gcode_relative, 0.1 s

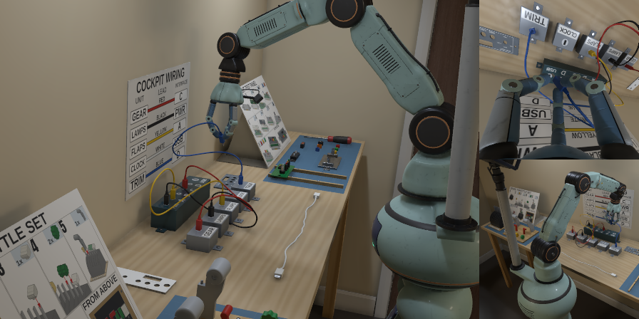R 566 -60 206, 1 17 -99, 18 97 17, 17, tips 0 -24 146, 12 4 145, -12 4 145. Base. Camera 95 1558 636, 24 -93 -29, -96 -27 7

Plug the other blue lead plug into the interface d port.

G91 G1 X12.2 Y9.6 Z-2.6 A4.1 B-0.6 C0.2 S2.1
